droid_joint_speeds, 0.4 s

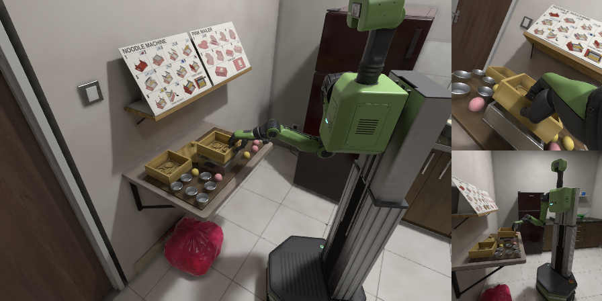R joints -10 13 128 -56 22, 485 -206 122, 44 4 -90, 89 -17 43, 2, tips 16 39 123, 21 58 126, 4 53 125, -13 50 121. Torso joints 735. Base. Camera 393 813 828, 10 -82 -57, -99 -12 -1

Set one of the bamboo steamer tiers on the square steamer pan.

[-0.04, 0.00, -0.07, 0.11, 0.01, 1.00, 0.000, 0.000, 0.000, 0.000, 0.000, 0.000, 0.000, 0.000, 0.000, 0.000, 0.000, 0.000, 0.000, 0.000, 0.000, 0.000]
